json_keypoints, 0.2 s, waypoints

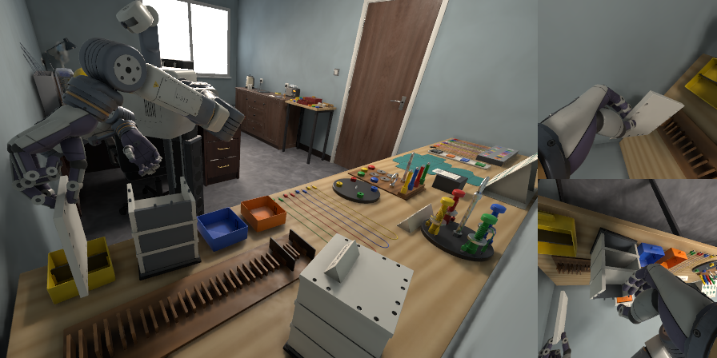R 440 229 1014, 75 66 2, -33 40 -86, 27, tips 15 26 124, 21 68 125, 4 68 126, -12 69 122, -28 70 109. L 725 354 1096, 20 22 -95, -72 70 0, 5, tips 16 -37 125, 21 -57 126, 4 -56 126, -10 -40 66, -21 -39 59. Base. Camera 956 738 1314, -87 -21 -44, -27 96 8
{"right": {"points": [350.2, 149.6, 1011.0, 447.6, 220.0, 1034.2, 432.2, 238.7, 993.6], "thumb": [14.9, 25.6, 124.1], "index": [21.3, 68.1, 125.3], "middle": [4.3, 67.8, 125.5], "ring": [-12.4, 68.7, 121.9], "little": [-27.8, 70.4, 109.0]}, "left": {"points": [700.4, 328.0, 1210.1, 715.9, 362.8, 1095.6, 734.0, 345.3, 1095.5], "thumb": [15.6, -36.7, 124.9], "index": [21.2, -57.5, 126.1], "middle": [4.5, -56.3, 125.6], "ring": [-9.8, -39.9, 66.1], "little": [-21.0, -39.0, 59.4]}, "base": [0.0, 0.0, 0.000]}

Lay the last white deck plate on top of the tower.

{"right": {"points": [364.6, 146.4, 1026.5, 464.8, 213.0, 1048.6, 445.6, 236.9, 1012.1], "thumb": [14.5, 25.0, 124.0], "index": [21.5, 68.6, 125.5], "middle": [4.3, 67.7, 125.6], "ring": [-12.5, 68.7, 121.9], "little": [-27.8, 70.2, 109.0]}, "left": {"points": [677.0, 303.7, 1252.7, 695.6, 334.6, 1137.9, 709.0, 319.7, 1137.8], "thumb": [15.9, -50.2, 120.3], "index": [20.8, -51.1, 123.9], "middle": [4.7, -49.3, 122.2], "ring": [-9.8, -39.7, 66.0], "little": [-20.7, -39.1, 59.5]}, "base": [-0.1, 0.0, 0.000]}
